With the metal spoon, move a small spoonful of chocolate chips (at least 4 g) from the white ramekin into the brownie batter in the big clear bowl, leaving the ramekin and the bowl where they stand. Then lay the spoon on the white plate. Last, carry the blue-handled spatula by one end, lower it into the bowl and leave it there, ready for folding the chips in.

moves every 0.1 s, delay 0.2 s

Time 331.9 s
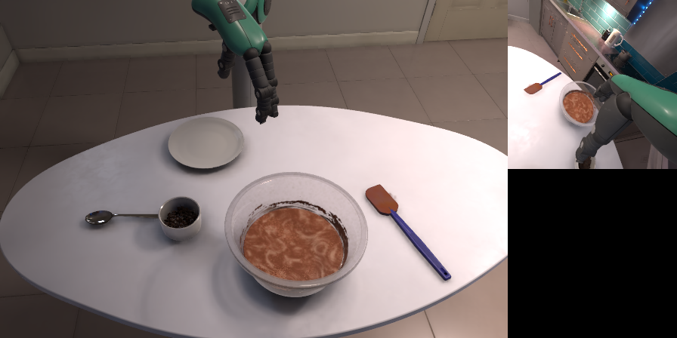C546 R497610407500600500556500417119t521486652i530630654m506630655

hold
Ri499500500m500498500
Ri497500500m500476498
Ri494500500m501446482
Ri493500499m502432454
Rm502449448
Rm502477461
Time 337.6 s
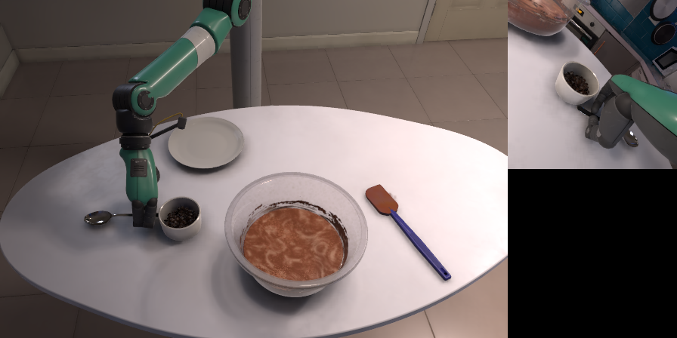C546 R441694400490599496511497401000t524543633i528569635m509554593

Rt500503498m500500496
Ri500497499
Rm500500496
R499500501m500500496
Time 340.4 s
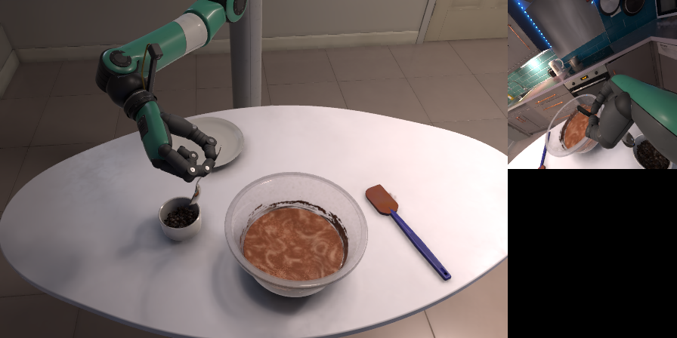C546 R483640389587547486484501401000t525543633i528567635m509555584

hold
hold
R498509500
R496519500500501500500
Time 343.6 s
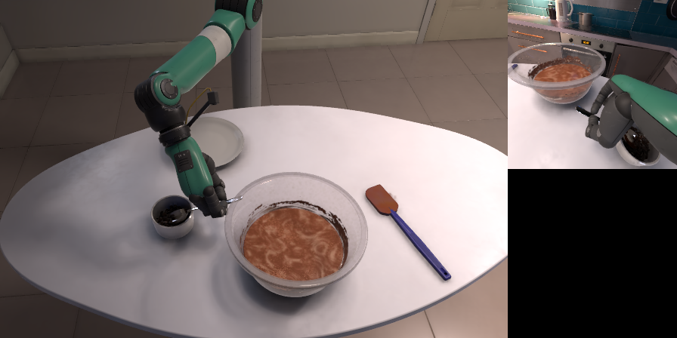C546 R484677395540591504507501400000t525544634i528567635m509556579

R499502502499498504500
R500501502500498504500
R500501502500497504500
R501501502499497504500
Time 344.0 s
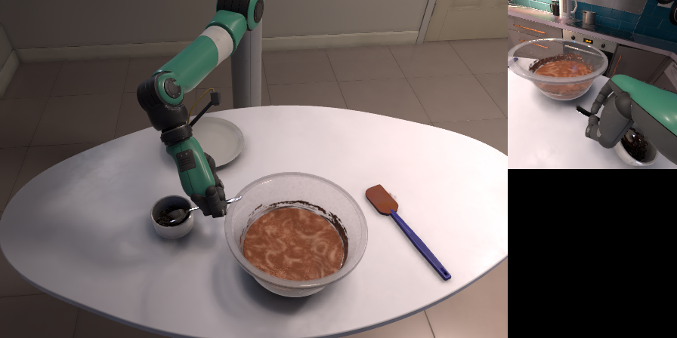C546 R484678396534594505511501401000t525544634i528567635m509556579

R502501502499497504500
R502501502500497504500
R501501502500497505500
R501500503499497505500
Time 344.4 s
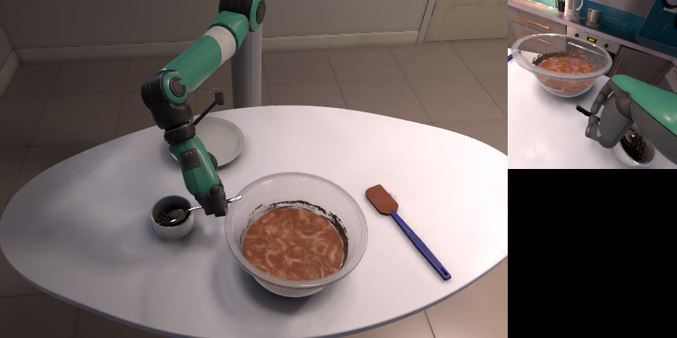C546 R484679397529596505515501401000t525544634i528567635m509556579

R501501504498496505500t500505498i500496498
R502502505498495506500t500504498i500497498m500500501
R502502506499494507500m500499503
R502502506498492508500
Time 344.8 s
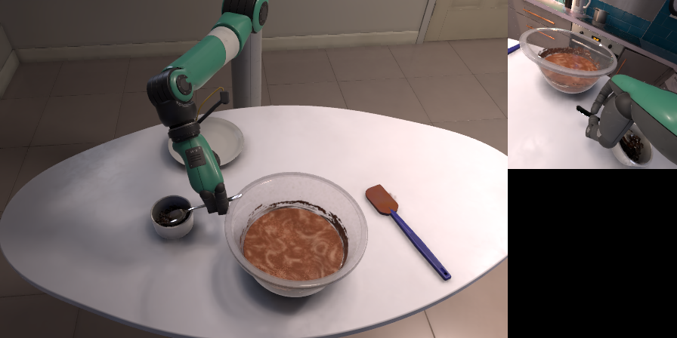C546 R484680398521598505520500402000t524544634i527567635m509556579

R502503506498492508500
R502503507498492508500m500500502
R501503508498492508500
R500503508497491508500
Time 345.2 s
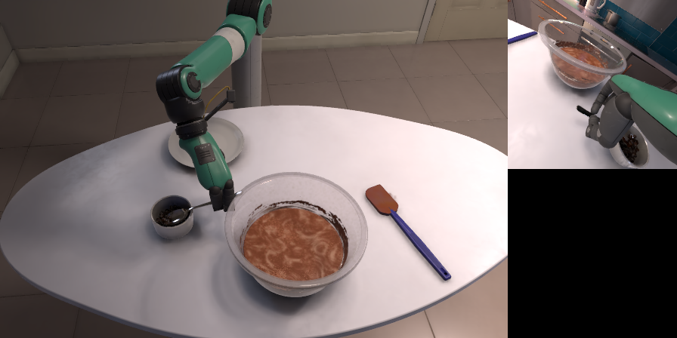C546 R484681401508600503531501405000t524544634i527568635m509555582

R500504508497490509500
R499503509497490510500
R499504509497490510500
R498503509496490510500
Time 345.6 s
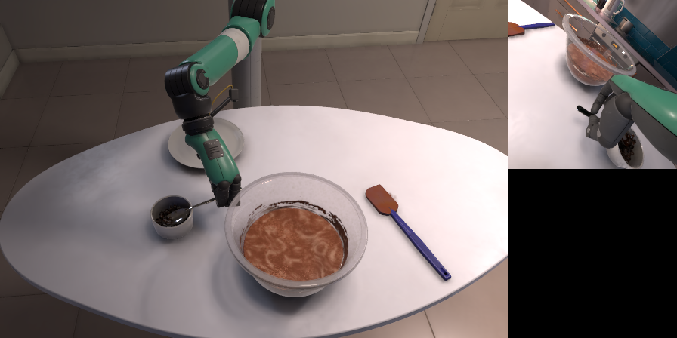C546 R484682404495600499544501410000t524544634i527568635m509555583

R498498509496490508500
R497492509497490506500
R497492507498492504500
R498494504498495503500
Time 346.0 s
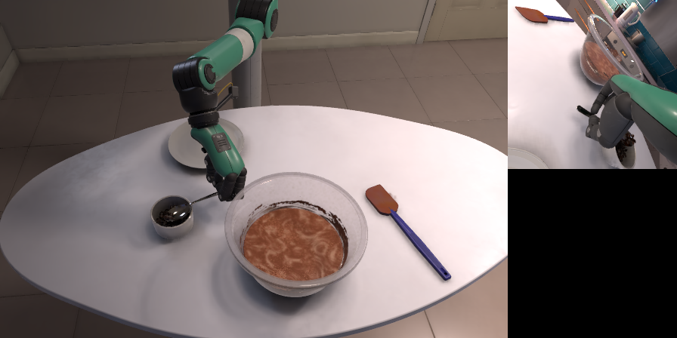C546 R482682409481598490559503419000t524544634i527568635m509555583

R499496502
hold
hold
hold
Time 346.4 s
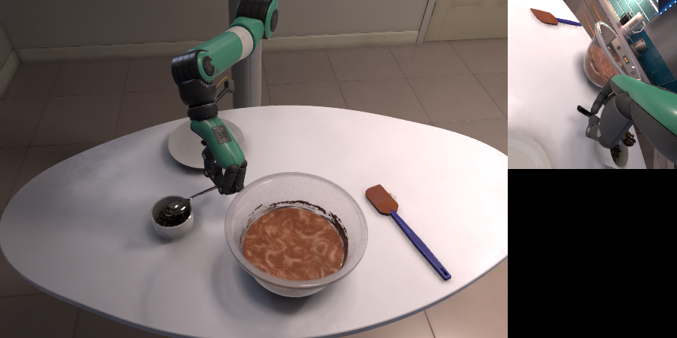C546 R481680410479597487563503422000t524544634i527568635m509555583

hold
R499500501498499501500
R497499502496499502500
R496499503494499502500
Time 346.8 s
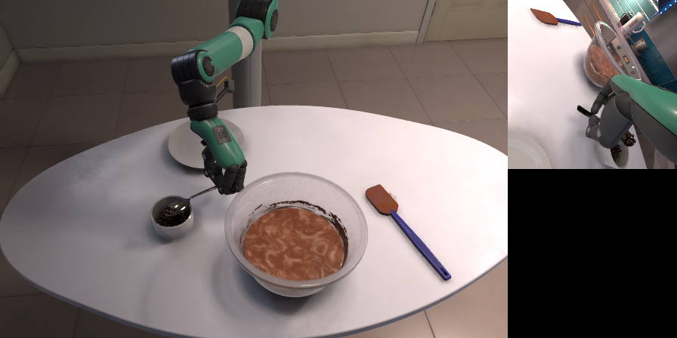C546 R481680410479597487563503422000t524544634i527568635m509555583

R496499503493498502500
R497499503493498502500
R496499503493499502500
R495499503493499502500
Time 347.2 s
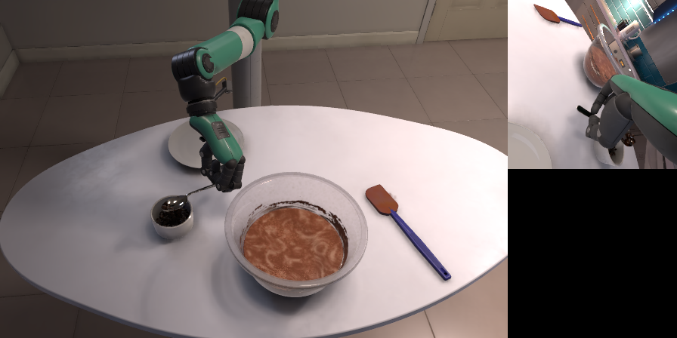C546 R480680411476595478565498424000t524544634i527568635m509555583

R495499503493498503500
R496499502495498502500
R498499501496499501500
hold
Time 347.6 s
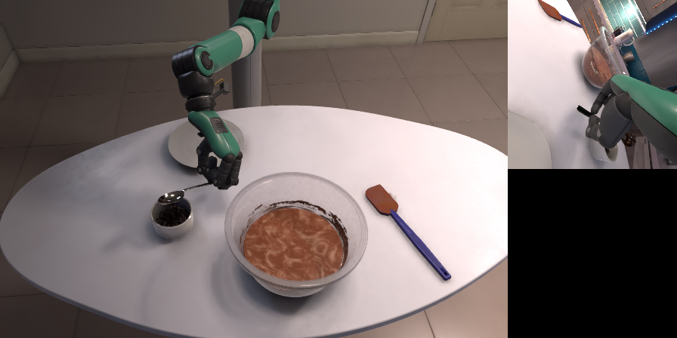C546 R478679412474591468566493426000t524544634i527568635m509555583

hold
R501491500502500501500
R503481499503501501500
R504472498504502501500
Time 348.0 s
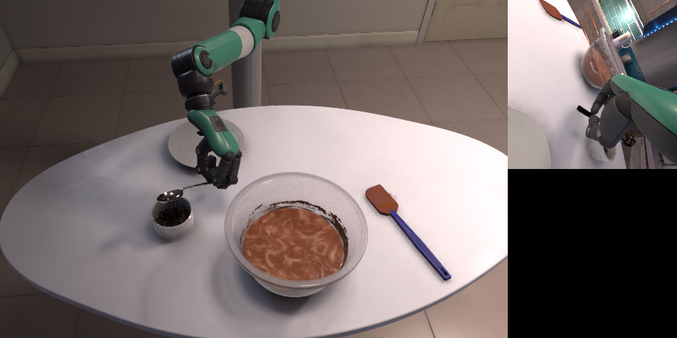C546 R477679412473590466567492426000t524544634i527568635m509555583

R506467498506503502500
R509464496507504502500
R513465493507505501500
R521471489506506500500
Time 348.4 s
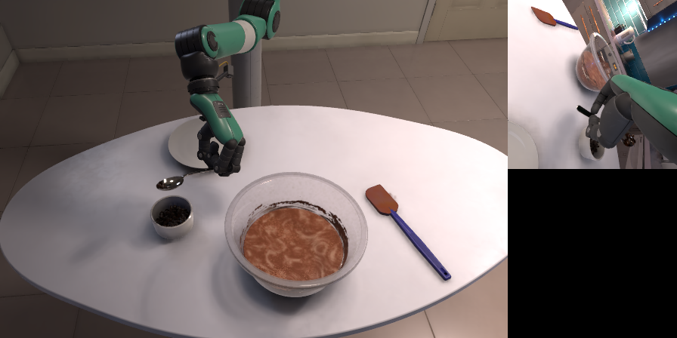C546 R479666411470592474564499423000t524544634i527568635m509555583

R529476485505508499500
R535485482504509499500
R539492480503510498500
R541496478502511498500
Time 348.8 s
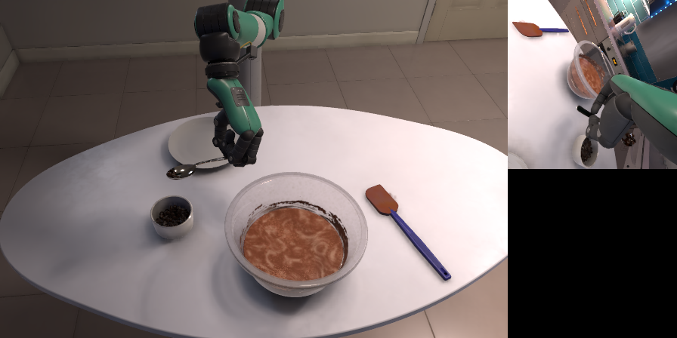C546 R490654406469594485556505417000t524544634i527568635m509555583

R541496477502511498500
R540498477502510498500
R539497477501510497500
R540497476500511497500
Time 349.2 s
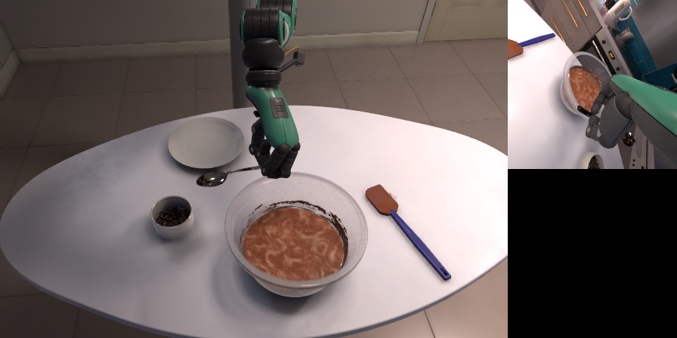C546 R508652397470595495541508409000t524544634i527568635m509555583

R539497476501511497500
R538497476501511497500
R537498476500511497500
R536499476501510497500
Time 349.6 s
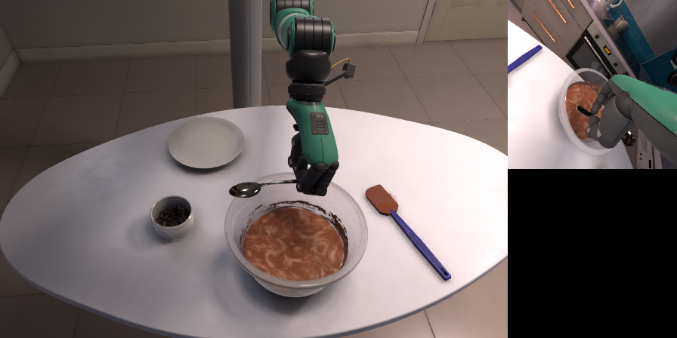C546 R525651386474596502526509404000t524544634i527568635m509555583

R534500476501510497500
R531501478501509497500
R528502481501508497500t502504498i501497499m500500501
R521501485500506497500
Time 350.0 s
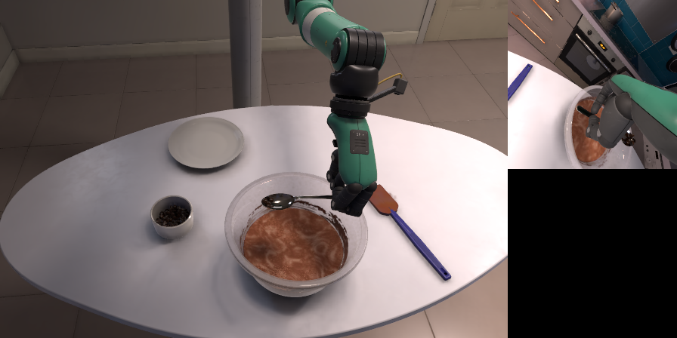C546 R541651376479597509510511401000t524544634i527568635m509555583

R513501490499504498500
R506501495
hold
R499500500500500500500
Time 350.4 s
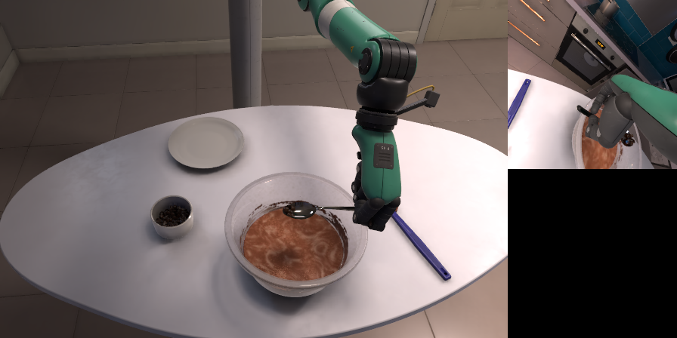C546 R549652370483598511502512401000t525544634i528567635m509555584

hold
hold
R499501500500500497500
R499502500501500493500
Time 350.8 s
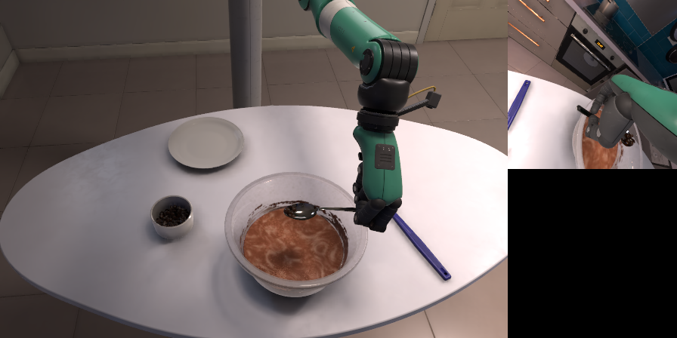C546 R549652370483598511502512401000t525544634i528567635m509555584

R497503500501500488500
R496503500501500485500
R494504500502500484500
R494503499502500483500
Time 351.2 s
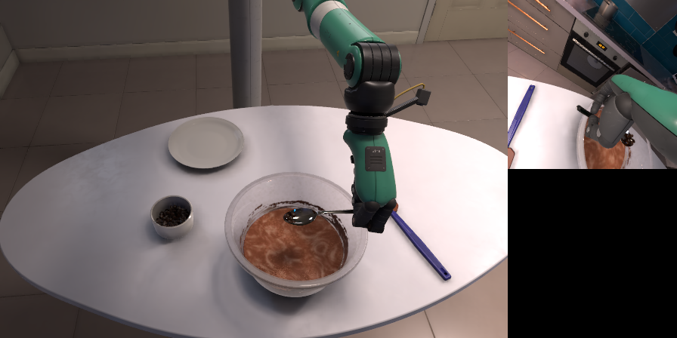C546 R549653370496599512503512401000t525544634i528567635m509555584

R493503499501500483500
R493503499500500483500
R494504500500501483500
R493503500499501484500
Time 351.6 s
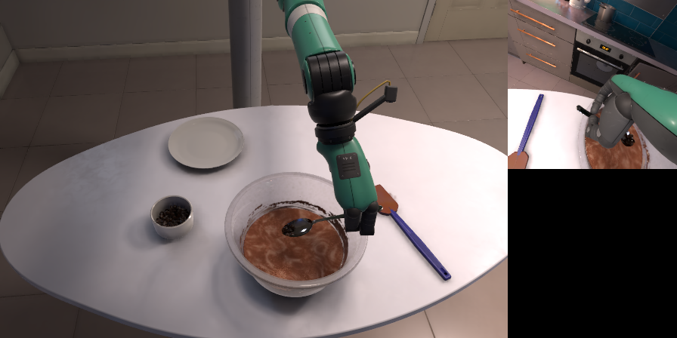C546 R548655370521597514507513401000t525544634i528567635m509555584

R493501500498501484500
R493499500498502484500
R495496500497504486500
R495494500496505487500
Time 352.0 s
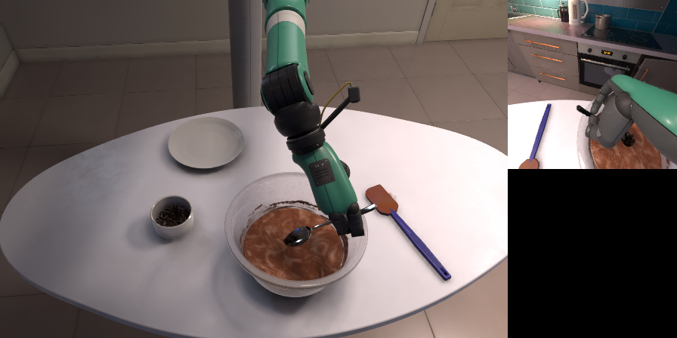C546 R546655370547588512508509401000t525544634i528567635m509555584

R495493501496505487500
R493492501496505487500
R492491500496505487500
R489492499497505487500
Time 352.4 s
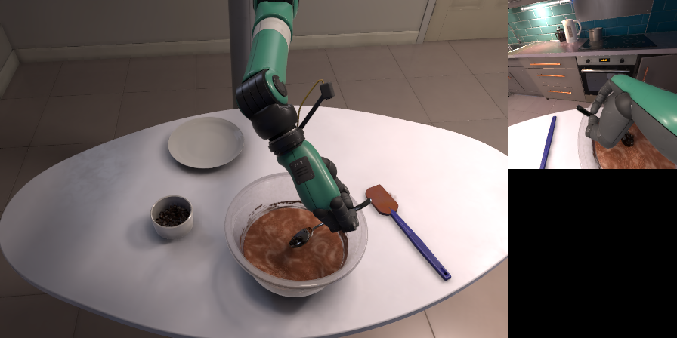C546 R544652370562579503502503400000t525544634i528567635m509555584

R489493500497505487500
R488493500497506487500
R488494500497506488500
R488495500498506489500
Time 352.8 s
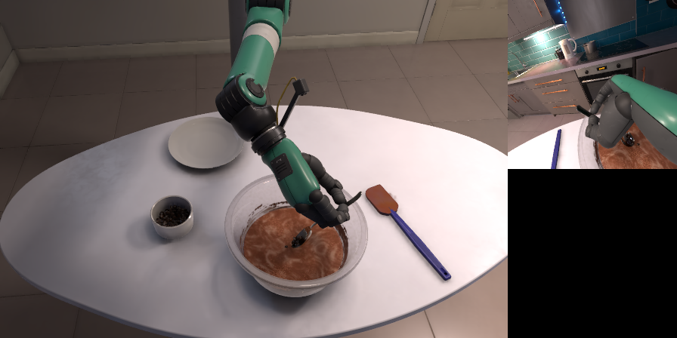C546 R540647369577563493493497400000t525544634i528567635m509555584

R491496500499504491500
R495498500499502494500
hold
hold
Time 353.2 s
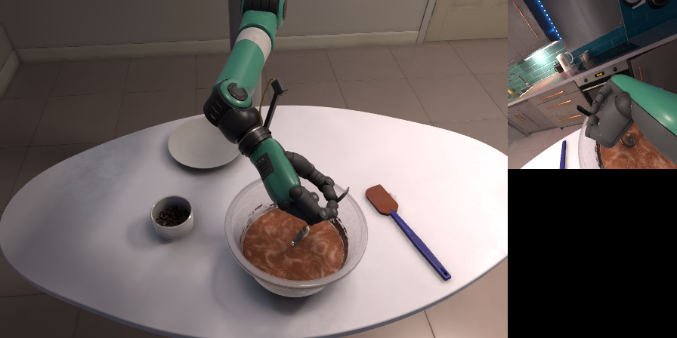C546 R536645369584552486486496401000t525544634i528567635m509555584

R500500500500501500500
hold
hold
hold
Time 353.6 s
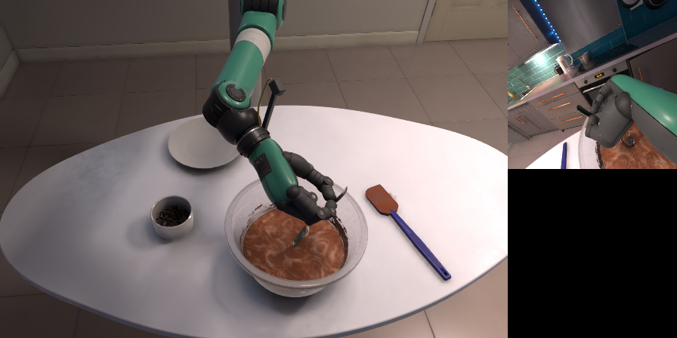C546 R536645369584552485485496401000t525544634i528567635m509555584

hold
hold
hold
hold
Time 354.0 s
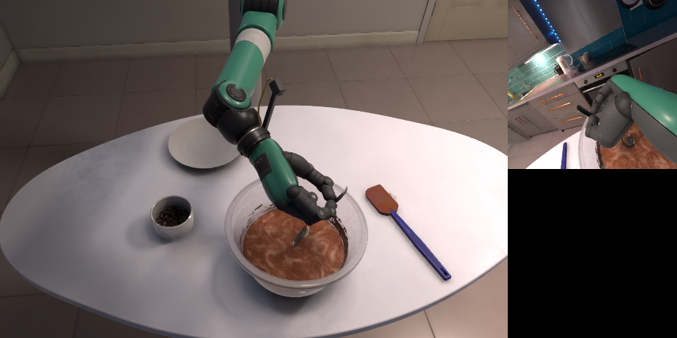C546 R536645369584552485485496401000t525544634i528567635m509555584

hold
hold
hold
hold
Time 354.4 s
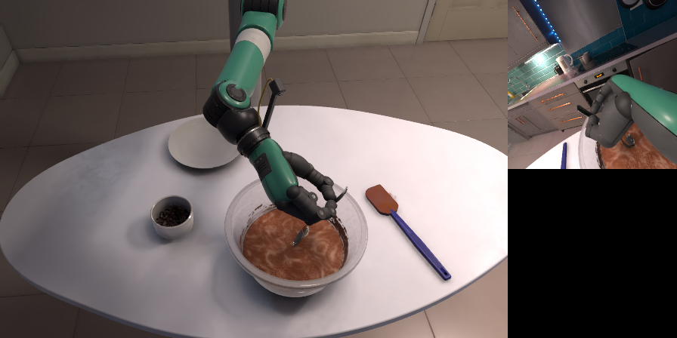C546 R536645369584552485485496401000t525544634i528567635m509555584

hold
hold
hold
hold
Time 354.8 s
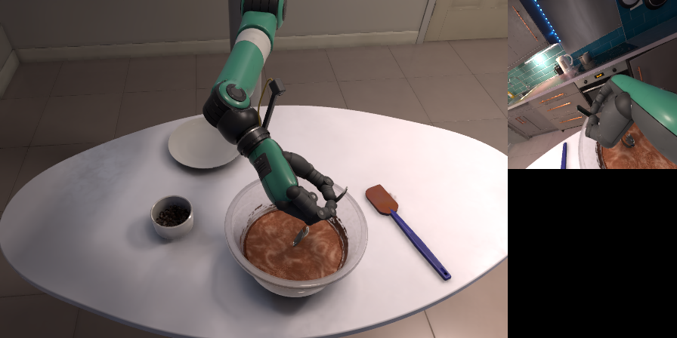C546 R536645369584552485485496401000t525544634i528567635m509555584

R497491501
R494481502
R487470503501500500500
R480464505502501499500
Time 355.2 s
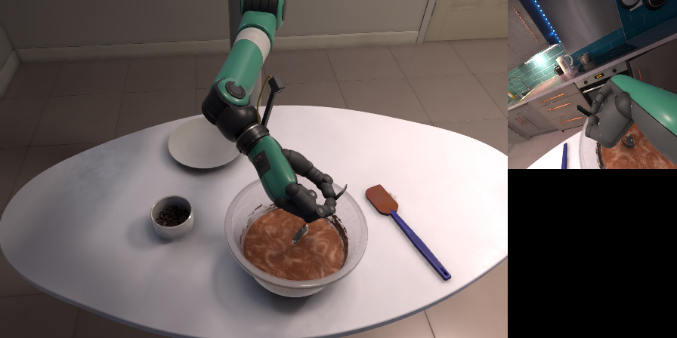C546 R535643369584552485485496401000t525544634i528567635m509555584

R472463508502502499500
R465469510502502499500
R459478512502502498500
R455486513502503498500
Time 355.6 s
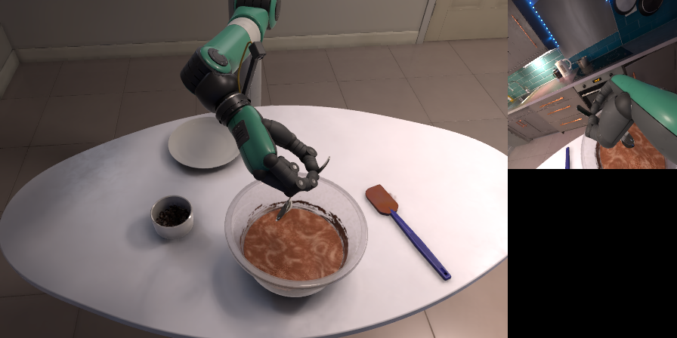C546 R523626372584551484482499402000t525544634i528567635m509555584

R454494513502503498500
R453499513502502498500
R453503514502502498500
R454507514502503498500
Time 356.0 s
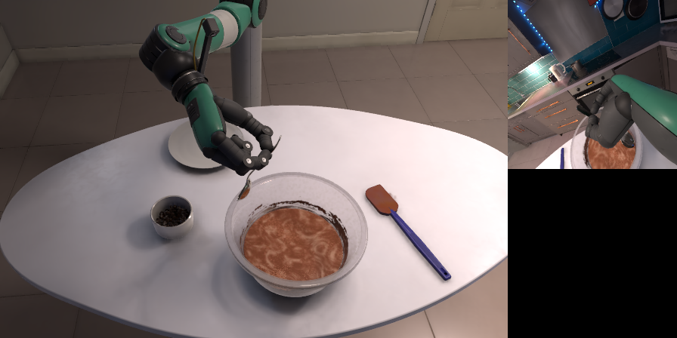C546 R505623377585549482478502402000t525544634i528567635m509555584

R456515513502503498500
R461523512501502498500
R471527509
R481528506
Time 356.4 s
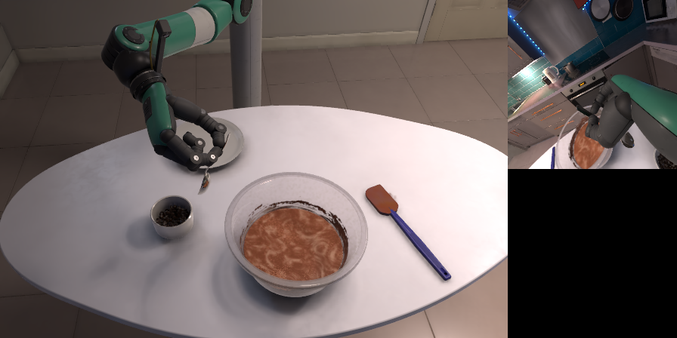C546 R485628383586547480474506404000t525544634i528567635m509555584

R489522504501500500500
R494515502501501500500
R498507501
hold
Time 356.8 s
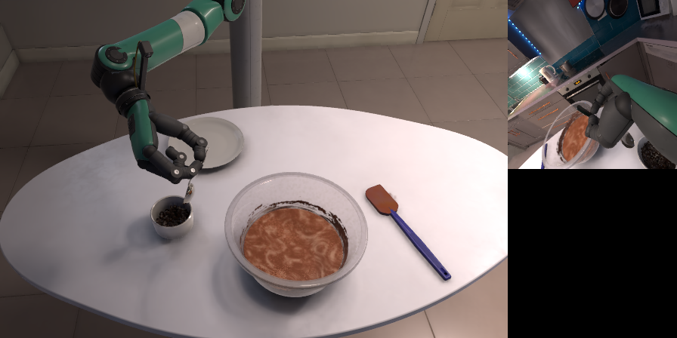C546 R477639386586546479474506404000t525544634i528567635m509555584

R500500500
hold
R500501500
R498509501
